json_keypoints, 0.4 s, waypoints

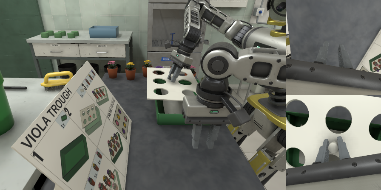R 426 -127 131, 36 6 -93, 23 -97 3, 21. L 469 321 151, 0 0 -100, 99 -12 0, 25. Base. Camera 658 640 466, -11 -87 -47, -99 12 1
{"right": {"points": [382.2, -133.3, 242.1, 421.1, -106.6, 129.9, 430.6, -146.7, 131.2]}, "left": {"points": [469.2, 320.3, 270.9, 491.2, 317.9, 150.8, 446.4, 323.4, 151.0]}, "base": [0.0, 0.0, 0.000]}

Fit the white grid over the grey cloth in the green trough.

{"right": {"points": [341.3, -117.6, 211.5, 382.6, -101.5, 99.5, 387.4, -121.2, 100.3]}, "left": {"points": [469.0, 320.2, 271.0, 491.0, 317.7, 150.9, 446.2, 323.2, 151.1]}, "base": [0.1, 0.1, 0.000]}
